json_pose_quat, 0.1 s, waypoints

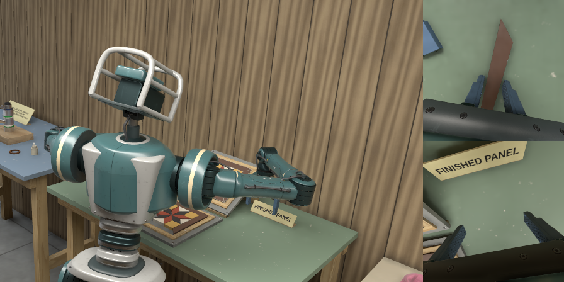R 458 -337 97, 0 0 -100, -35 -94 0, 110. L 526 289 23, -1 0 -100, 35 94 0, 34. Base. Camera -1246 -629 923, 91 27 -32, 31 -95 8
{"right": {"position": [0.458, -0.337, 0.097], "rotation": [0.001, -0.984, 0.177, 0.001], "gripper": 0.110}, "left": {"position": [0.526, 0.289, 0.023], "rotation": [0.003, -0.177, -0.984, 0.000], "gripper": 0.034}, "base": [0.000, 0.000, 0.000]}

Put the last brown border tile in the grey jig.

{"right": {"rotation": [0.000, -0.984, 0.177, 0.002]}, "left": {"position": [0.525, 0.289, 0.021], "rotation": [0.000, -0.181, -0.984, 0.000], "gripper": 0.022}}
